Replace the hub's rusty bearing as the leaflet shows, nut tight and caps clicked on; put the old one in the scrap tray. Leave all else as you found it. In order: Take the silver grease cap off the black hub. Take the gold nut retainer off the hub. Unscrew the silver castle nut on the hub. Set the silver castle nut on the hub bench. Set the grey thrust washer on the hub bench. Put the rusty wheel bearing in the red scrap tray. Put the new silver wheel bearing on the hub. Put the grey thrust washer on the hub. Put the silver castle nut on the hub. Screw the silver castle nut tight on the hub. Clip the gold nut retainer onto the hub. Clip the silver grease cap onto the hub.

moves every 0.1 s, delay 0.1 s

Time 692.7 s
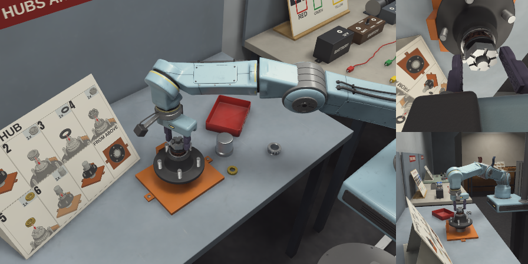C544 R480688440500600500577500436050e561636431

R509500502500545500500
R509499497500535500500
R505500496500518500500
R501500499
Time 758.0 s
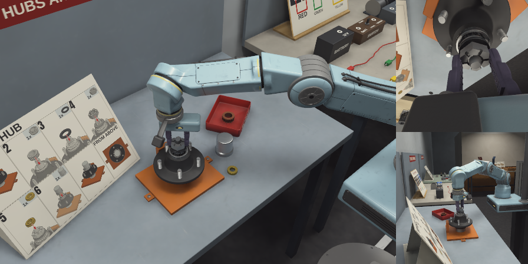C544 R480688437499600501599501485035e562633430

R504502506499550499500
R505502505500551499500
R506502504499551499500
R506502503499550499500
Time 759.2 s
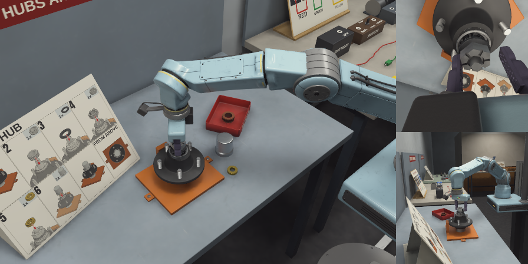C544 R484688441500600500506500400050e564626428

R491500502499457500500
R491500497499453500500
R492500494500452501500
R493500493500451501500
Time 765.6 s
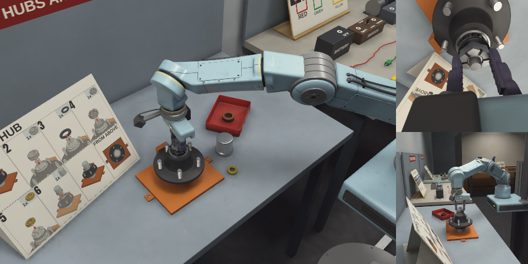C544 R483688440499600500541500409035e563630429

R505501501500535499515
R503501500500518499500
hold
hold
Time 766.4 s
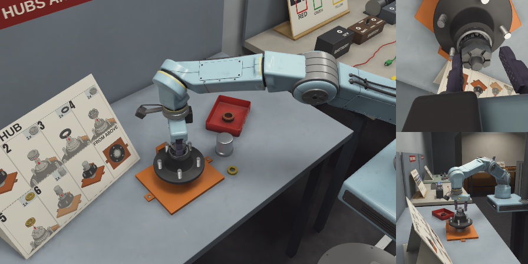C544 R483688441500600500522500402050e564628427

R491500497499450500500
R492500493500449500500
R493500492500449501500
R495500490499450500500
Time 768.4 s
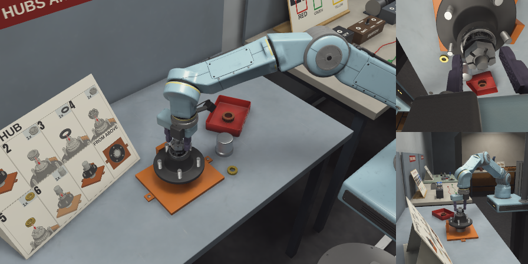C544 R490688433499600500412499547050e569618439

R501500510499451500500
R500500510499452500500
R496500508500455500500
R492500505500461500500
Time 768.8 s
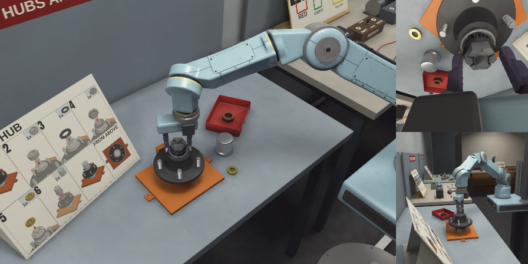C544 R491688438500600500403500475050e569618445

R493500502500477500500
R497500501500492500500
hold
hold
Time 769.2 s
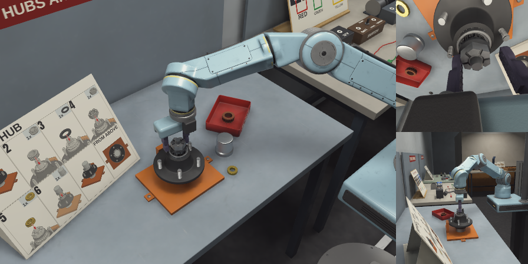C544 R489688439500600500414500449050e568622446

R499500499500501500460
R499500499500501500460
R499500499500501500460
R499501499500501501463
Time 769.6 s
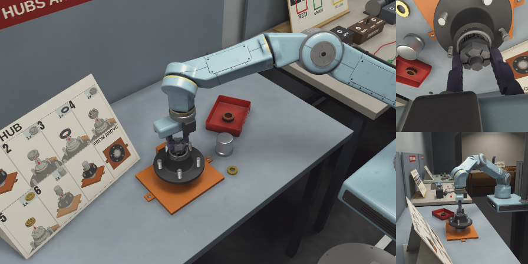C544 R489688438500600500414500449036e568622446

R500501500
hold
R500501499500503500500
R501501497500517500500
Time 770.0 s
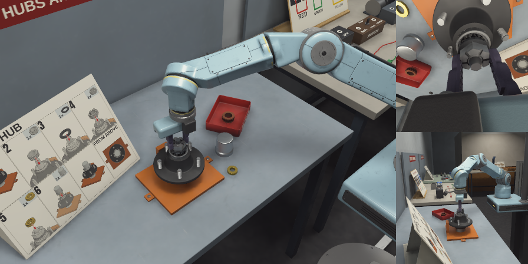C544 R488688438500600500414500450035e568621446

R502501495500533500500
R502501494500543500500
R501501493500548500500
R500501492500550500500
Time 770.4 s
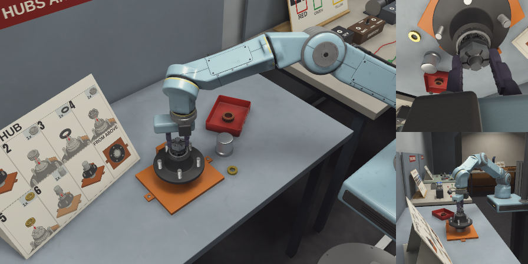C544 R489688436499600500400499498035e568620444

R498501493500552499500
R497501493500553499500
R495501494500553499500
R494502495500554499500
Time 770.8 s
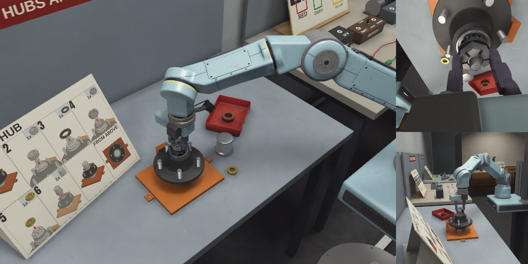C544 R488688433499600500428500569035e568620438

R494502496500554499500
R493502498500556499500
R493502500500556499500
R492502501500557499500
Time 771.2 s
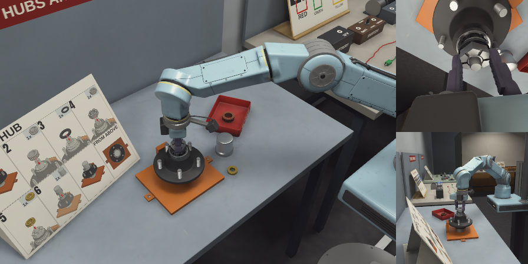C544 R484688432499600500501500600035e566623433

R493502503500558499500
R494502504500556499500
R495502506500555499500
R496502507500555499500
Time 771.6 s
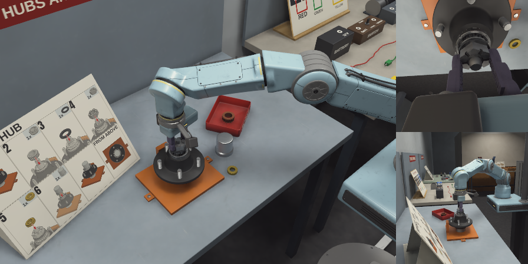C544 R481688433499600500576501565035e563629430

R498502507500553499500
R499502507500552499500
R501502507500548499500
R501502505500541499500
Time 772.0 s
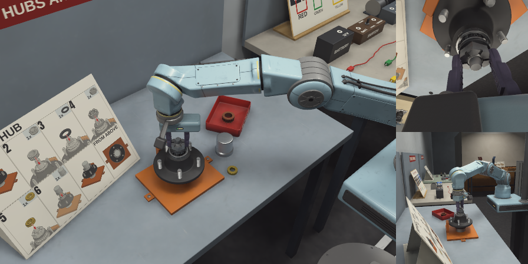C544 R480688437499600500600501493035e562633429

R502502504500531499500
R501502502499520499500
R501502502499515499500
R502502502500513499500
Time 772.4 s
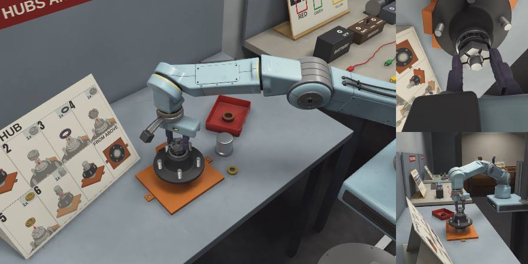C544 R480688438499600500590501457036e562633429

R502502500500509499500
hold
hold
R502501500500506499513
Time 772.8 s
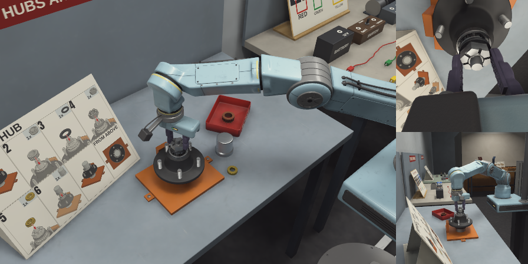C544 R480688438499600500588501453037e562633429

hold
R502501500500505500500
hold
R500500499500493499500
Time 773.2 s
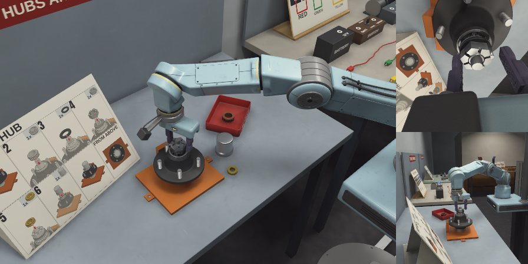C544 R480688438499600500586501449050e562633429

R496498498500476499500
R494496497500468500500
R496496497500473500500
R499494495500473500500
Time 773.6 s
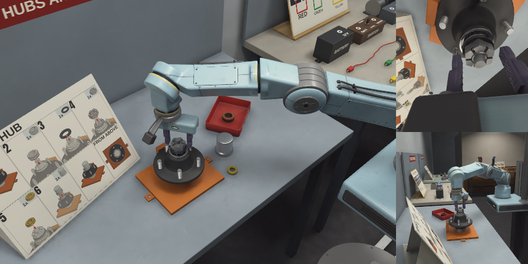C544 R479687438499600500598501480050e561637430

R500492492499464500500
R501490490499456500500
R503490490500452500500
R504491491500455500500
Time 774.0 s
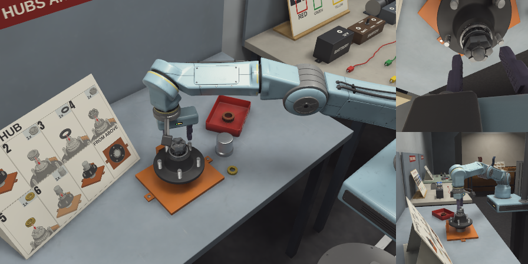C544 R479684434500600499594501535050e560638430

R505492493500463500500
R507494497500473500494
R515494500500482500500
R521495502500487500500
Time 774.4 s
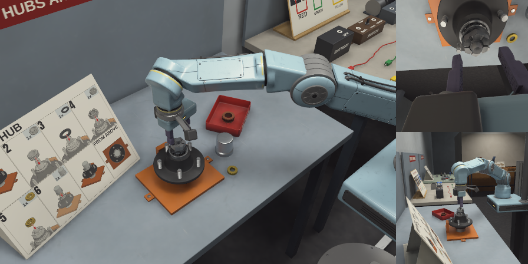C544 R482681432500600500565500576045e563631429

R526499503500488500500e521456507
R529505503500487500500
R532508503500485500500
R537513504500482500500
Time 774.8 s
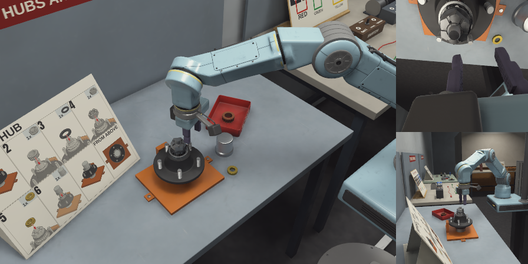C544 R493682433500600500548500587044e571612431

R541518505500480500500
R542524507500478500500
R540529506500478500500
R536534505500483499500
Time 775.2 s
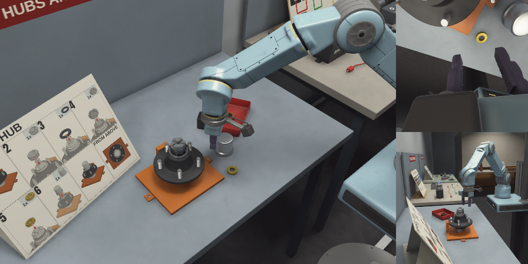C544 R511691435499600500519500598044e580599435

R531538505500489499500
R524542504500495500500
R517542504
R509534502
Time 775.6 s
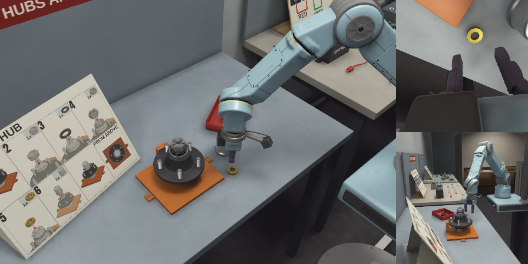C544 R523708437500600499505501600044e581599439

R503523501
R501512500
hold
hold
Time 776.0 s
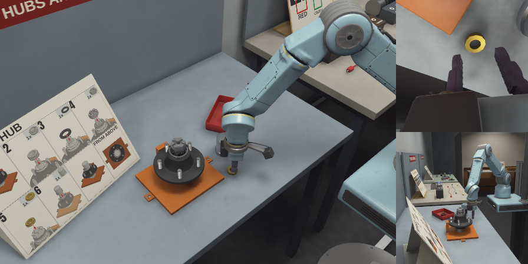C544 R525716437500600500505500600044e578604440

hold
R499507500
R499513500
R498516500
R498515501
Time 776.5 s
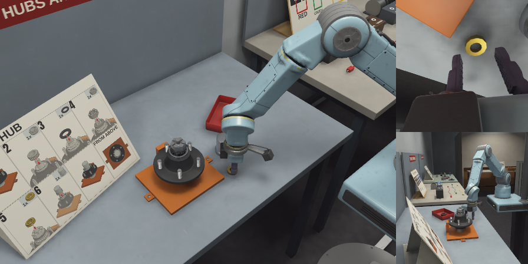C544 R524719437500600500505500600044e576606440

R499510503
R500503505
hold
hold
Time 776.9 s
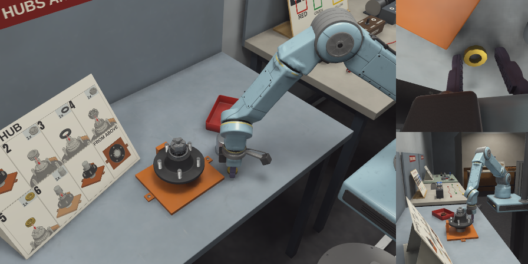C544 R524723439500600500505500600044e574609441

R500500500501500500460
R500500500501500500460
R500500500500500500460
R500500501500500499467
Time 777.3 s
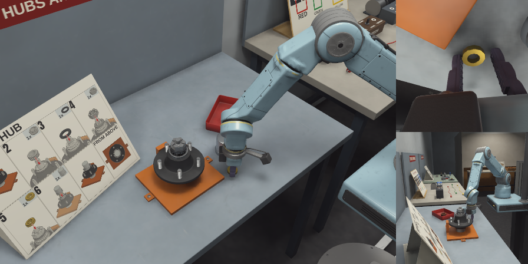C544 R524723439500600500505500600033e574608440

hold
R500500499500500500500
R501499500
R500491500
